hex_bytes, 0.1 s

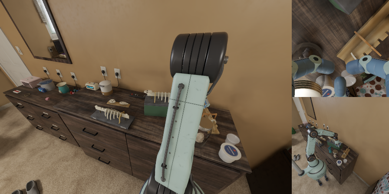R 339 458 530, 27 96 2, 96 -27 12, 20, tips 0 -18 133, 15 9 132, -15 9 133. Base. Head -64 36. Camera 1580, 0 59 81, 100 0 0

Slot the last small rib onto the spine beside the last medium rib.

7BE8E48B78087EE86BDC2800800800800800800800800800800800800800800
